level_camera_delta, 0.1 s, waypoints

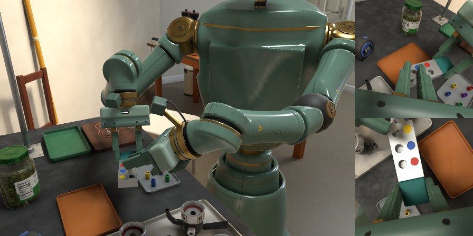R -118 352 597, 5 93 -36, -99 0 -14, 40. L -93 308 507, -80 50 33, 38 1 92, 11. Camera 473, 0 39 92, 100 0 0

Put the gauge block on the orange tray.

R499499501500500500490 L500502500500500500489
